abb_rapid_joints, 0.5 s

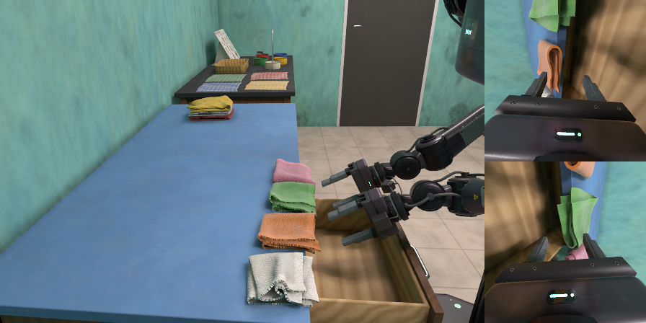R joints -33 -7 -25 96 25 1 -99, 406 -63 775, 89 -1 -45, 45 0 89, 70. L joints -3 30 -72 95 61 -24 -63, 404 103 774, 89 -1 -47, -47 1 -89, 71. Torso joints 784. Base. Camera 534 850 1285, 12 -91 -41, -99 -11 -4
T_ROB_R: MoveAbsJ [-33.1,-6.6,-25.4,96.1,25.0,0.6,-99.2], vmax, fine, tool0;
T_ROB_R: g_MoveTo 69.5;
T_ROB_L: MoveAbsJ [-2.8,29.5,-71.8,95.0,60.5,-23.8,-63.0], vmax, fine, tool0;
T_ROB_L: g_MoveTo 70.7;
Set_torso [783.9];
Set_base [0.0,0.0,0.0];

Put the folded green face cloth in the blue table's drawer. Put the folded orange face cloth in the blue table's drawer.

T_ROB_R: MoveAbsJ [-29.8,-7.2,-24.4,94.0,24.4,-0.7,-98.8], vmax, fine, tool0;
T_ROB_L: MoveAbsJ [0.2,28.7,-71.9,92.5,58.5,-25.0,-60.8], vmax, fine, tool0;
Set_base [0.2,-0.1,0.0];
